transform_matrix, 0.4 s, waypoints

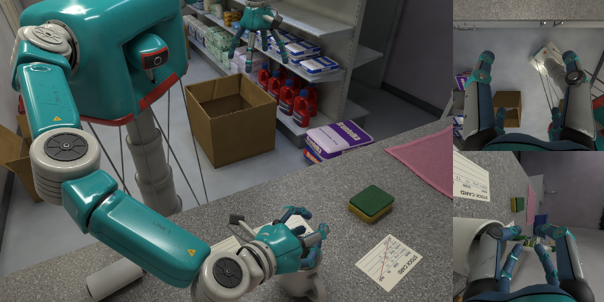R 632 -347 142, 47 84 -27, 72 -19 66, 34, tips 0 -24 123, 23 0 123, 0 23 123, -24 0 124. L 418 25 304, 0 0 -100, 0 -100 0, 126, tips 0 73 123, 73 0 123, 0 -73 123, -73 0 123. Camera 641 -717 599, -32 72 -61, 93 36 -6
right matrix: -0.505 0.724 0.470 0.632 0.510 -0.189 0.839 -0.347 0.696 0.664 -0.274 0.142; gripper: 0.034; thumb: 0.000 -0.024 0.123; index: 0.023 0.000 0.123; middle: 0.000 0.023 0.123; ring: -0.024 0.000 0.124
left matrix: 1.000 0.000 -0.002 0.418 0.000 -1.000 0.000 0.025 -0.002 0.000 -1.000 0.304; gripper: 0.126; thumb: 0.000 0.073 0.123; index: 0.073 0.000 0.123; middle: 0.000 -0.073 0.123; ring: -0.073 0.000 0.123

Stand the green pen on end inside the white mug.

right matrix: -0.505 0.724 0.470 0.620 0.510 -0.189 0.839 -0.370 0.697 0.663 -0.274 0.185; gripper: 0.068; thumb: 0.000 -0.044 0.123; index: 0.044 0.000 0.123; middle: 0.000 0.044 0.123; ring: -0.044 0.000 0.124
left matrix: 1.000 0.000 -0.001 0.418 0.000 -1.000 0.000 0.025 -0.001 0.000 -1.000 0.304
